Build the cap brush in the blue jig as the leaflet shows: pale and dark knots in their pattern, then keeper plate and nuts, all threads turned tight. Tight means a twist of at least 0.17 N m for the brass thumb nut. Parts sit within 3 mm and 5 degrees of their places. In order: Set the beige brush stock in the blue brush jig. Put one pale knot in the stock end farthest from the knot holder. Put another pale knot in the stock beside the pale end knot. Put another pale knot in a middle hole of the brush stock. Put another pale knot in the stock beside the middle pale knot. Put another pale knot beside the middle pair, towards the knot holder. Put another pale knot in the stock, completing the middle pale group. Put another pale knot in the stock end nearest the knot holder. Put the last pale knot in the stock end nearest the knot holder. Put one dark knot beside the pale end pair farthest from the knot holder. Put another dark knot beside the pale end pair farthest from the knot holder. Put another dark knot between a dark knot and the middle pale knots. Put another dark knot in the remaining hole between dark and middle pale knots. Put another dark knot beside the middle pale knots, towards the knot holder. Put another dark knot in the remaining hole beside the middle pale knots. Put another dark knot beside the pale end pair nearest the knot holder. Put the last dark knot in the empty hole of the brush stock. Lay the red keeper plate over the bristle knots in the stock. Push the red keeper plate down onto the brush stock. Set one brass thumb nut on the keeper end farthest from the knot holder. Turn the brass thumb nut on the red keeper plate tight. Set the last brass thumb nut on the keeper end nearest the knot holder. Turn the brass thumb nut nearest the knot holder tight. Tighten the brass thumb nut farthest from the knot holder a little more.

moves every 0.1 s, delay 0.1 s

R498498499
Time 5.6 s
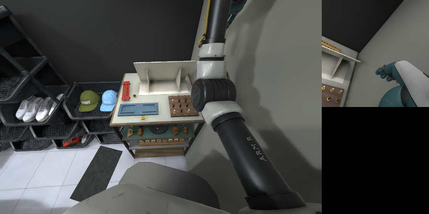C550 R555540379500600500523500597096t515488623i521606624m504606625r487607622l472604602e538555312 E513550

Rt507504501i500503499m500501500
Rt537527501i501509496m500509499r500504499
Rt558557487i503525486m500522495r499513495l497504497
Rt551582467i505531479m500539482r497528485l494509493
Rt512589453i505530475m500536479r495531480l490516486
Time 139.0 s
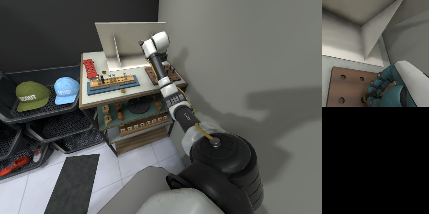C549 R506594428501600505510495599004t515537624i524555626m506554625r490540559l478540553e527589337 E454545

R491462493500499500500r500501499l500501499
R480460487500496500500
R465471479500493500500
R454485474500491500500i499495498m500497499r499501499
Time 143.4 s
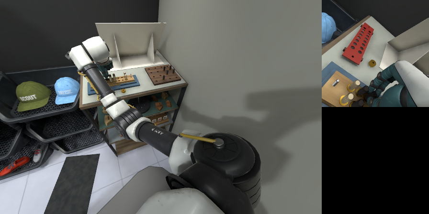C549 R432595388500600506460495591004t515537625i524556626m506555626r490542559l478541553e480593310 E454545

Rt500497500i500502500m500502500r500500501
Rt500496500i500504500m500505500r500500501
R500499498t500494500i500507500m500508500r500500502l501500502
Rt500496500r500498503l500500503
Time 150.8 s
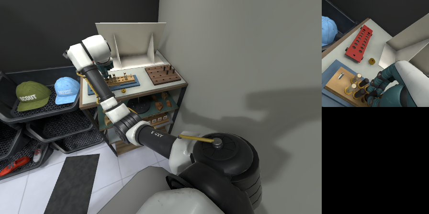C549 R435591381495600506461493592004t514538624i524557626m506556625r490542560l479541554e481597307 E454545

R501503498
R500504498
R500504498
R500505499
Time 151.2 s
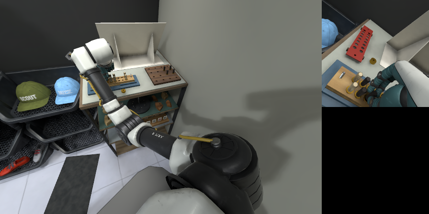C549 R435593381492600506461492592004t514538624i524557626m506556625r490542560l479541554e482599306 E454545

R500505499
R500503499
hold
hold
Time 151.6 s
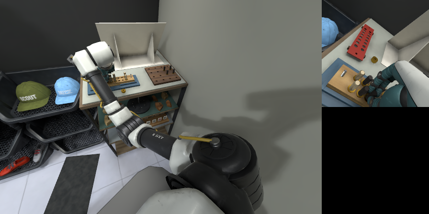C549 R435596381492600506461492592004t514538624i524557626m506556625r490542560l479541554e483600306 E454545

Rt501504499m500499500
Rt500502500i500499500
Rt500499500i500501500m500501500
Rt500498500i500503500m500503500
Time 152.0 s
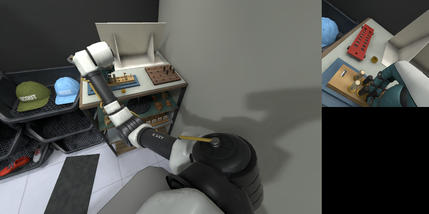C549 R435595381492600506461492592005t514537625i524557626m506557625r490542560l479541554e483600306 E454545

Rt500496500i500505500m500505500
Rt500494500i500506500m500506500r500500502l500500502
Ri500504500m500504500r500498503l500498503
Rt501497500i500501500r500499504
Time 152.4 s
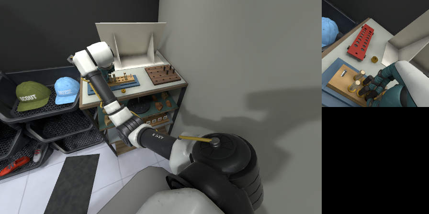C549 R435596381493600506461492592016t514532624i524563626m506562625r490541561l479540556e483600306 E454545

Rr500498503l500499503
R501488498r500500502
R502474499i500500499r500500502
R515468505501502500500l500500501
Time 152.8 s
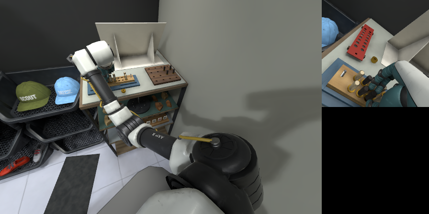C549 R435592381492600506461492592017t515531624i524563626m506563625r490540564l479539558e482598307 E454545

R533475514500505500500r500500502
R548487521500508499500
R554494524499509499500
R555500524499510499500
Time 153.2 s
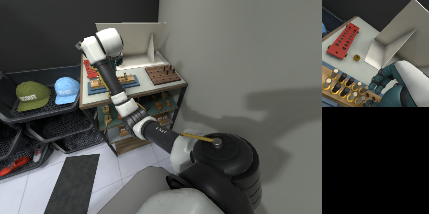C549 R451586389494600506469492595017t515531624i524563625m506563625r491540566l478539559e490597317 E454545

R556500524500510499500
R555500523500509499500
R556499524500509499500
R556500524499509499500
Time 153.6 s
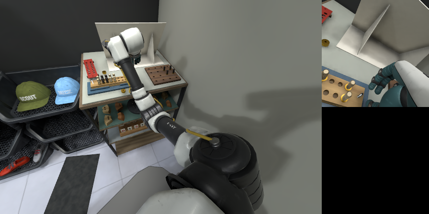C549 R473586399496600506482493598017t515531624i524563625m506563625r491540566l478539559e508599326 E454545

R556500524500510499500
R555500524500510499500
R555500524500510499500
R555500524500509499500
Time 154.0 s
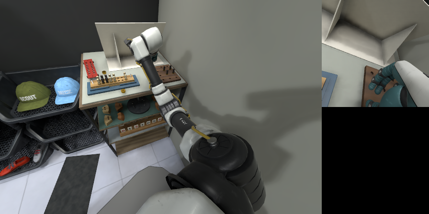C549 R495587409498600506495494600017t515531624i524563625m506563625r491540566l478539559e528596333 E454545

R556500525500509498500
R555502524500509498500
R551505522500509499500
R538511516500507500500
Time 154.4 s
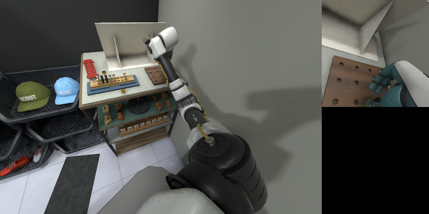C549 R517589419500600506507494600017t515531624i524563625m506563625r491540566l478539559e546591336 E454545

R521518508500504500500
R507516502
hold
hold
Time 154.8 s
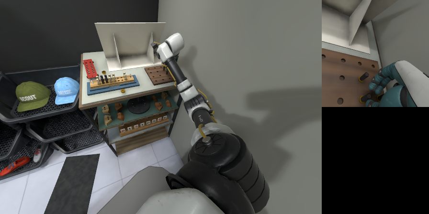C549 R522595422500600505511495599017t515531624i524563625m506563625r491540566l478539559e552591335 E454545

hold
R500498498
R500501498t500505500i500496500m500495500
R499510498
R499516498t500505500i500496500m500495500
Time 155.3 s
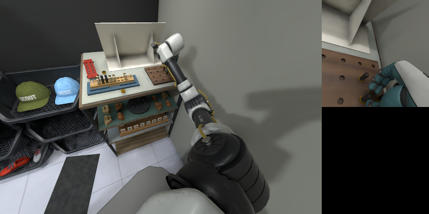C549 R522595422500600505511495599013t515533625i524561625m506561625r491540566l478539559e553592334 E454545

R499512498t500505500i500496500m500495500
R500503498t500505500i500496500m500495500
Rt500503500i500496500m500495500
Ri499500500m500499499
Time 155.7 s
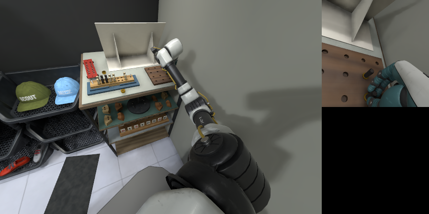C549 R522600422500600505511494599005t515537625i524557625m506556626r491540566l478539559e554593333 E454545

Rt500507497i499498499m500497498r500500498l501500499
Rt501510497r500500497l501500497
R500497499i499496499m500495498
R500494499r500500497
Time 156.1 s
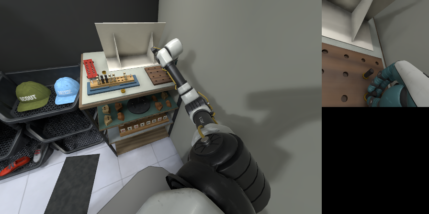C549 R522600422500600505511495599004t515538624i524558625m506556626r491540564l479539557e554593333 E454545

R500492498r500500497l500500498
R500490498t500508497i499495498l500500498
R500488498r499500497l500501498
R500483499
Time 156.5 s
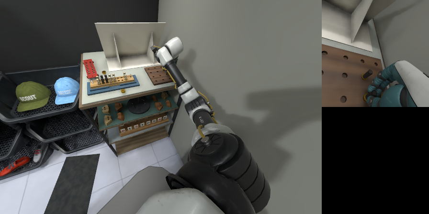C549 R522598422500600505511495599003t516538625i523557625m506555626r491540561l479539555e553592334 E454545

R500475499
R497467497r500501498l500501498
R488461493500498500500
R475462489500495500500
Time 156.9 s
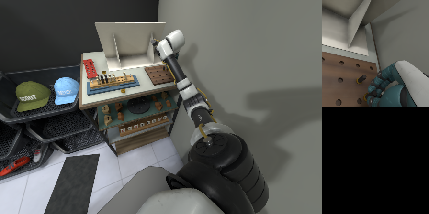C549 R521588421500600505511495599003t516538624i523557625m506555625r490541559l478540553e547588337 E454545

R460475485500492500500
R450489481500490500500t499508498i500496499r500502499
R445498479500489500500
R445499478500489500500
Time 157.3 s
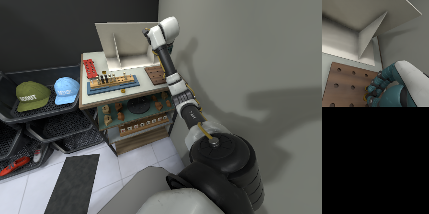C549 R505580415500600505500495600004t515538625i524557625m506555625r490542558l478541552e529590337 E454545

R446498479500490500500
R446498479500490500500
R445498479500489500500
R446498479500489500500
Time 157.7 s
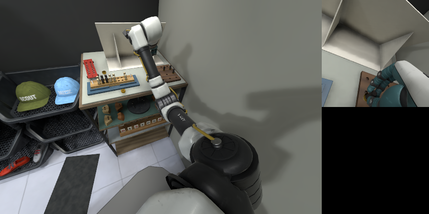C549 R484580408499600505485495599003t515538625i524557625m506555626r490543557l478541552e511591333 E454545

R446498479500489500500
R446498479500489500500
R445498478500489501500
R449502480500490501500
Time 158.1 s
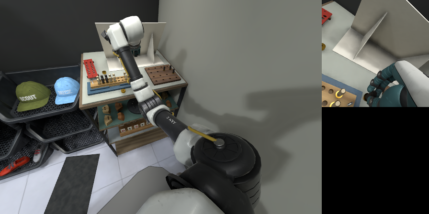C549 R462580400499600505470495595003t515538625i524557625m506555626r490543557l478541552e495590326 E454545

R458513483501492500500
R470523488501494500500
R484526493
R495521497
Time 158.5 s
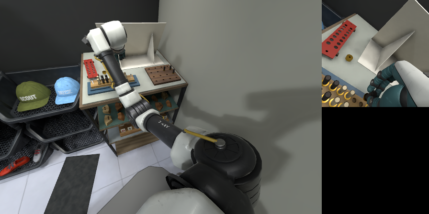C549 R447586394498600505461494592003t515538625i524557625m506555626r490543557l478541552e489593319 E454545

R500511498
R501503498
hold
hold
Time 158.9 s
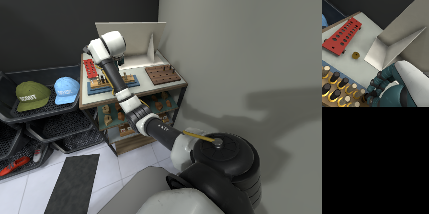C549 R446591394497600505460494592003t515538625i524557625m506555626r490543557l478541552e489595318 E454545

hold
R501500499
R501502499
R501504498500500501500
R501504498
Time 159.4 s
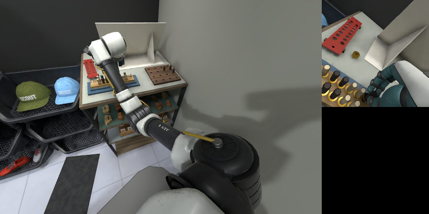C549 R447592394497600505461494592003t515538625i524557625m506555626r490543557l478541552e490596318 E454545

R501504498
R500504499
R500505498
R500504498
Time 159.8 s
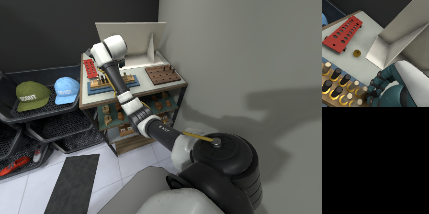C549 R447595394497600505461494592003t515538625i524557625m506555626r490543557l478541552e491598317 E454545

hold
hold
Rt500505498i499498499m500498499
R500499499t500501500i500499500m500499500
Rt500498500i500502500m500502500
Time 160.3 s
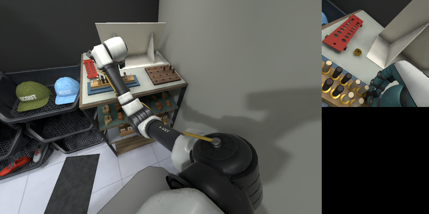C549 R447596394497600505461494592004t515538625i524557625m506555626r490543557l478541552e491598317 E454545

Rt500496500i500504500m500504500
Rt500493500i500507500m500508500r500500501l500500501
Ri500507500r500499502l500499504
Rt500497500i500502500m500504500r500497504
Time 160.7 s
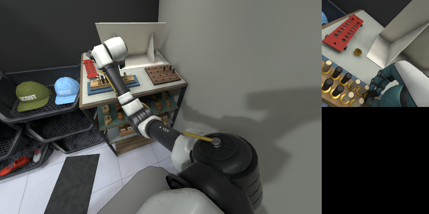C549 R447596394497600505461494592014t515532625i524562625m506561626r490543558l478541553e491598317 E454545

Rr500498504l500500502
R500493498l500500502
R500481499r500500502
R505471502501501500500r500500502
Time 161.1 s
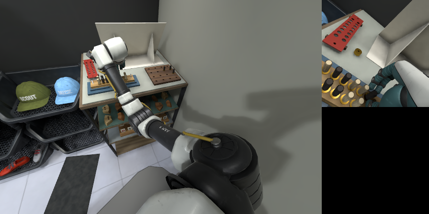C549 R447595394497600505461494592018t515531625i524563625m506563626r490540562l478540556e491597317 E454545

R521471510500505500500r500500502l501500502
R537480518500508500500r500500502
R548490525500510500500r500500502
R552497528500510499500r500500502l500499501
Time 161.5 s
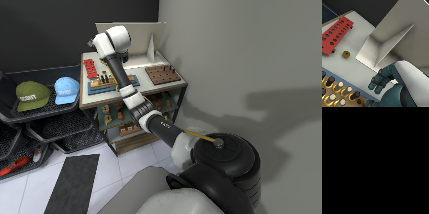C549 R454586398497600505466494594018t515531625i524563625m506563626r490540564l479540558e494593323 E454545

R552500528500511499500
R552500527500511500500
R552500526500511500500
R553500527500511500500
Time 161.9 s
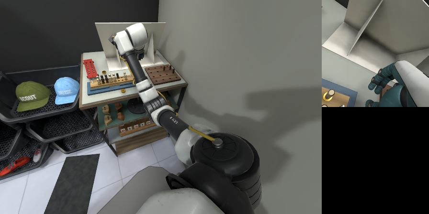C549 R477586411498600505482494598018t515531625i524563625m506563626r490540566l478539559e512592332 E454545

R552500528500511499500
R551500527500511499500
R552500527500511499500
R551501527501511500500
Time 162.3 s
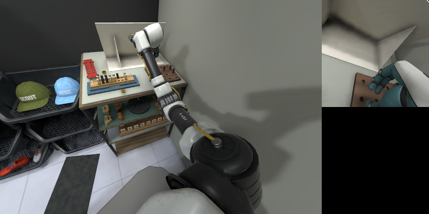C549 R497587422500600505496495600018t515531625i524563625m506563626r490540566l478539559e525588338 E454545

R550504526501510500500
R542509522501509500500
R527515513
R512518505500503500500
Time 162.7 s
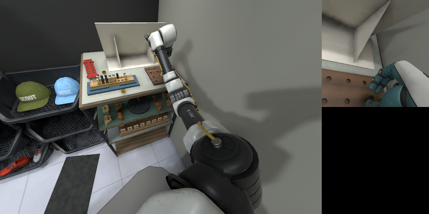C549 R515590432500600505510495599018t515531625i524563625m506563626r490540566l478539559e533586340 E454545

R503512500
hold
hold
R499507497t500504500i500498500m500497500
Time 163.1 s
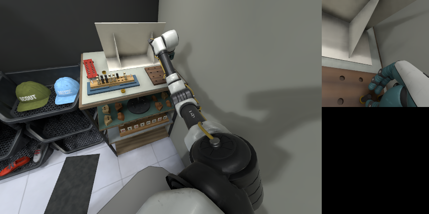C549 R517595433500600505511495599018t515531625i524563625m506563626r490540566l478539559e535587339 E454545

R499515497t500506500i500495500m500494500
R499514498t500506500
R500505498t500506500i500495500m500494500
Rt500506500i500495500m500494500
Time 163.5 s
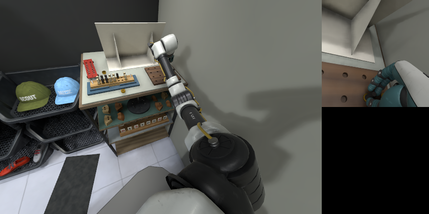C549 R517600433500600505511495599007t515536625i524559625m506558626r490540566l478539559e536589338 E454545

Rt500501500i500494500m500499500
Rt500505498i499498499m500498498
Rt500510496i499498498m499496497r500500498l501500499
R500497499t501511497r500500497l501500497
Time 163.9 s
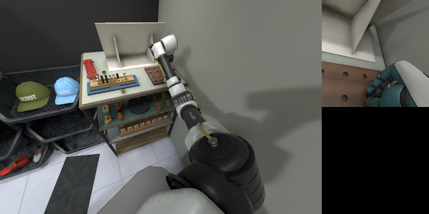C549 R517600433500600505511495599005t515537625i524556626m507556626r490540566l478539559e536590338 E454545

R500495499t501508498i499498499m500496499
R500492498i499497499r500500497
R500490498i499496499r500500497l500501498
R500487498t500507498
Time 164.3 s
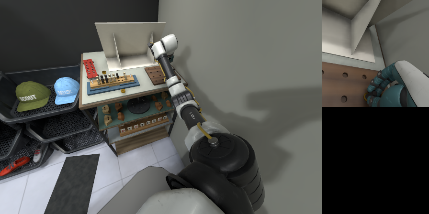C549 R517599433500600505511495599004t516538625i524558625m507556626r490540562l479539556e536589338 E454545

R500485498
R500477498r500501499l500501499
R499468498
R491461492500498500500r499501499
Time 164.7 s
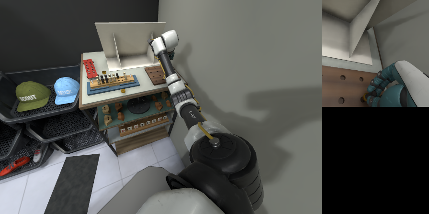C549 R517592433500600505511495599004t516538625i524557625m507556626r490541560l479540554e533585340 E454545

R480461485500495500500r499501499l500500499
R466473476501493499500
R457488470500491499500t499508498r500501499
R452498467500490500500m499496498
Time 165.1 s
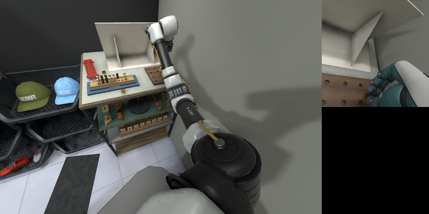C549 R507580427500600506504494600004t516538625i524557625m507556626r490541559l478541554e525584340 E454545

R451498466500489500500t500509497i499495499m499495498r500501499
R451499466500489500500r500500499l500500499
R451498466499489500500
R451498466499489501500r500500499
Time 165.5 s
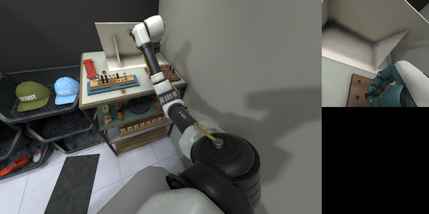C549 R488580414500600506489494599003t515538625i524557626m506556626r490542558l478541553e514589335 E454545

R452498467499489501500
R451498467500489500500
R452498467500490500500
R451498466500490500500
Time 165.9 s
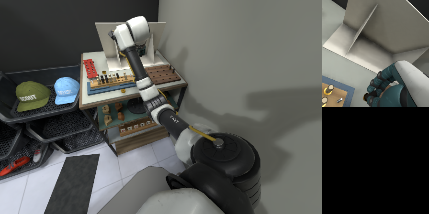C549 R469580401499600505475495597003t515538625i524557626m506556626r490542558l478541552e499592327 E454545

R453500467500490500500
R460510472500491500500
R470521479499493501500
R484527488499496500500
